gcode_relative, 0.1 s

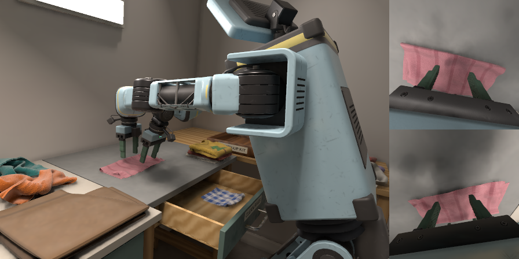R 551 79 867, 27 5 -96, -17 99 1, 68. L 645 99 870, -3 -1 -100, 18 -98 0, 68. Base. Camera -157 792 1192, 55 -81 -19, -82 -57 7

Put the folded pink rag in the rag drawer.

T1 G91 G1 X3.8 Y1.2 Z-3.5 A0.0 B0.5 C-1.3 S68.2
T2 G91 G1 X2.1 Y0.6 Z-3.7 A-0.1 B-0.4 C-1.1 S67.6
